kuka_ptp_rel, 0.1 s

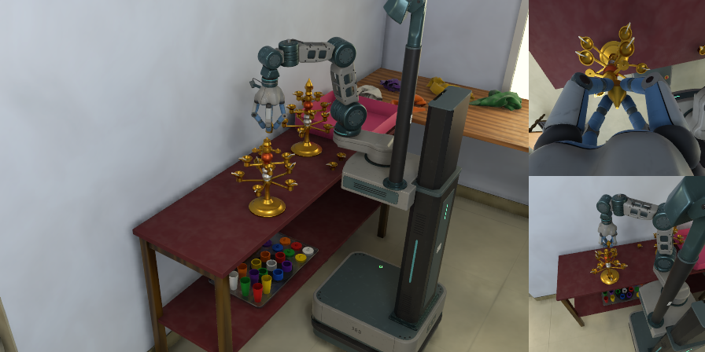R joints -7 -52 5 88 -3 86 -150, 399 326 362, 1 1 -100, -85 -52 -1, 25, tips 0 -20 157, 21 0 157, 0 23 157, -23 0 157. Torso joints 593. Base. Camera -701 1896 1273, 50 -70 -51, -81 -58 0

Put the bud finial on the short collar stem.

PTP_REL {A1 -0.29, A2 0.20, A3 0.30, A4 -0.27, A5 -0.78, A6 0.18, A7 0.20}
GRIP(9.9)
SET_middle({middle_x 0.0, middle_y 0.0, middle_z 1.0})
